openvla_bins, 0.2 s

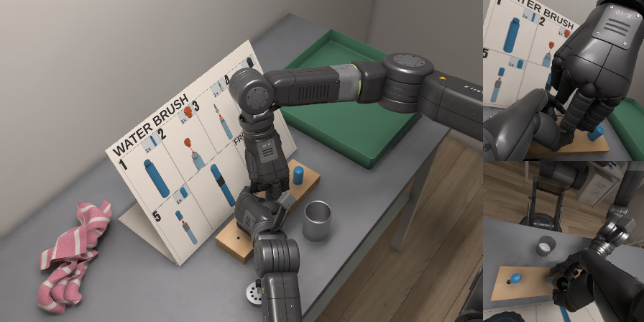R 61 34 1117, -4 38 93, 35 87 -34, 37, tips 15 21 124, 23 73 125, 6 73 125, -10 40 66, -21 39 60. L 59 71 1156, 43 -26 86, 87 36 -33, 21, tips 15 -22 124, 15 -73 126, 6 -43 74, -10 -40 66, -22 -40 59. Camera 1008, -2 -64 -76

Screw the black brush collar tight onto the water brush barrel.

129 128 128 126 81 72 98 128 128 128 128 128 128 128 128 128 128 128 128 128 128 128 128 128 128 128 128 128 57 128 128 128 128 128 128 128 128 128 128 128 128 128 128 128
